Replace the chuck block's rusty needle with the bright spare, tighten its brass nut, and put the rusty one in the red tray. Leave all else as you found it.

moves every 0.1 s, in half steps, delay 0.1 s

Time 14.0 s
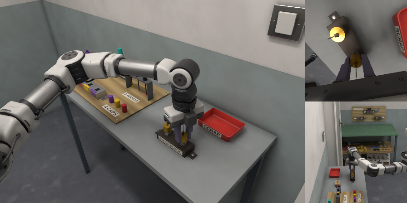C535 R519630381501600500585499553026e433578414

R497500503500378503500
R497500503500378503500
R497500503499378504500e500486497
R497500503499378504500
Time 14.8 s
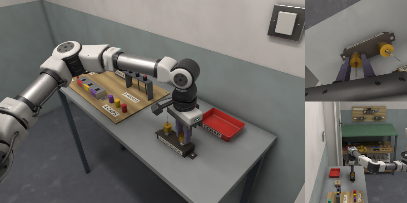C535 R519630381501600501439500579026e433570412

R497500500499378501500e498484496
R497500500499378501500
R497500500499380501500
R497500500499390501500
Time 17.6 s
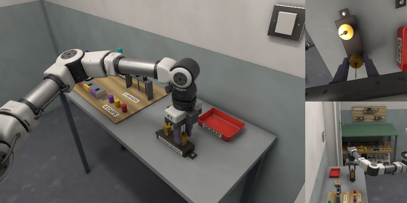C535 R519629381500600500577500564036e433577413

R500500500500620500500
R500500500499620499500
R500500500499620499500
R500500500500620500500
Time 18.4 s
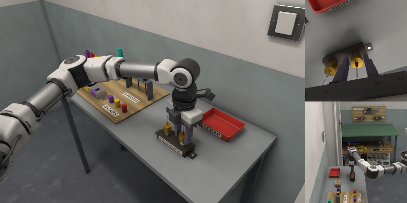C535 R518630381500600500547500412036e434582414

R500500500500592500500
R500500500501558499500
hold
hold
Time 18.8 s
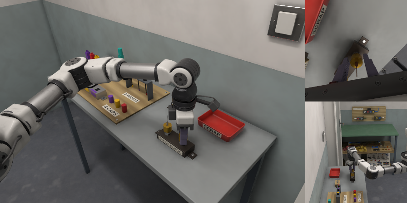C535 R518630381500600500497500400036e434584414

R500500500500500500477
hold
hold
hold
hold
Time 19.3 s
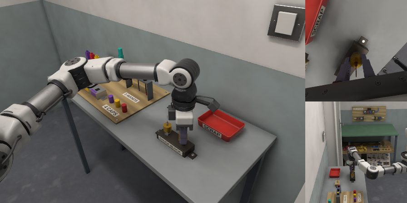C535 R518630381500600500495500400026e434584414

hold
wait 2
R500500503500464500500
R500500503501426501500
R500500503501398501500e500498500
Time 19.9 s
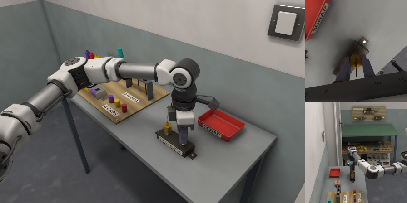C535 R518630381500600500510500400026e434584414

R500500503501386501500
R500500503500380503500
R500500503500378503500
R500500503501378501500
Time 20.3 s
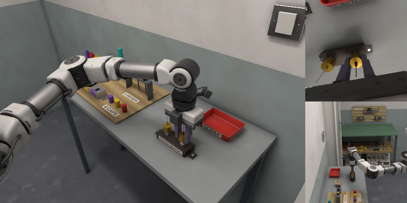C535 R519629380500600500577500436026e434582414

R500500503501378501500
R499500504500378503500
R499500504500378503500
R499500504500378503500
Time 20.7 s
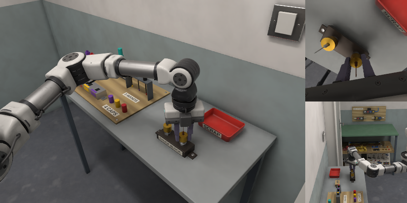C535 R519629380501600500599499514026e434579414

R499500504500378503500
R497500503500378503500e500488497
R497500503500378503500
R497500503500378503500
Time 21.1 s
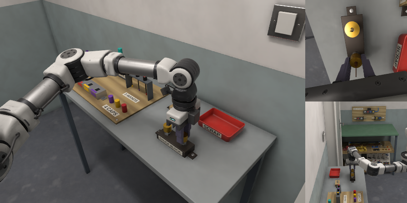C535 R519629381501600500556499583026e433576413

R497500503499378504500
R497500503499378504500
R496500502499378501500
R496500502499378501500e497484497
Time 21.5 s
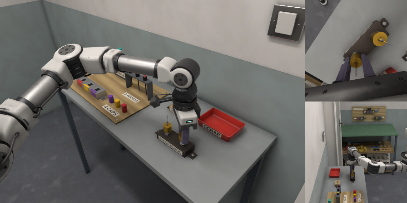C535 R519629381501600501476499597026e433572413

R497500500499378501500
R497500500499378501500
R497500500499378501500
R497500500499378501500
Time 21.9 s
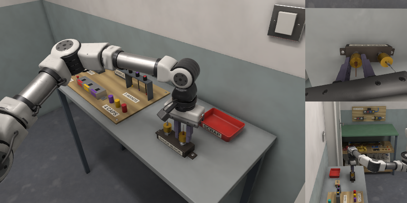C535 R519629381501600501412500547026e432568412

R497500500499380501500
R497500500499390501500
R499500499499406501510e498486496
R499500499499442501500
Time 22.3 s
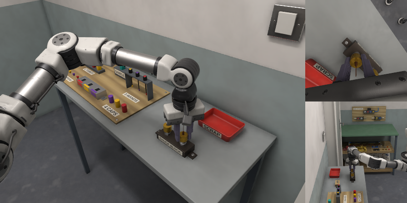C535 R519629381501600501404501471026e432562410

R500500500499476501500
hold
R500502500500506500500
R499502499500536500500
